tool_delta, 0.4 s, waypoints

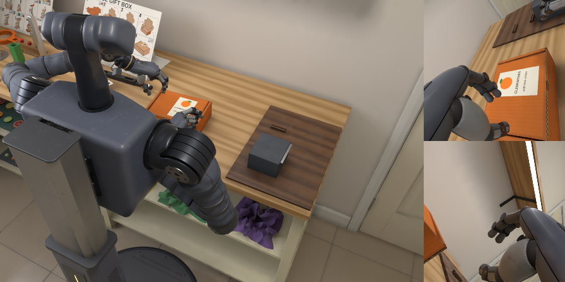R -32 888 989, 80 41 44, 11 -82 56, 42, tips 15 18 125, 24 76 125, 6 75 126, -10 40 66, -21 39 59. L -191 871 1154, 20 98 3, -97 21 -15, 39, tips 15 -20 125, 24 -74 125, 7 -74 125, -10 -41 62, -22 -40 57. Base. Camera 1815, 1 70 71, 100 -2 0

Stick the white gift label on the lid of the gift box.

R461516511500499500501t500500500i500499500m500500500r500500500l500500500 L447547468500500500503t499502500i500499500m500499500r500500503l501500502 B500500500
